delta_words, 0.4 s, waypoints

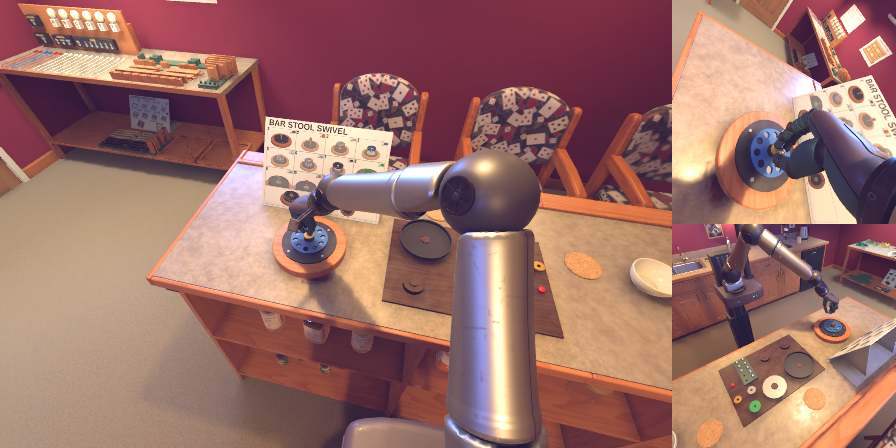R -80 634 572, 7 99 7, -73 0 69, 7, tips 16 34 124, 23 55 125, 6 58 126, -10 43 56, -22 42 51. Base. Camera 774, 0 73 68, 100 0 0

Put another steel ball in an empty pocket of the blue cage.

R left 11 down 20 away 2 ccw 2 close 7t500509498i500498499m500492497r500500500l500500500
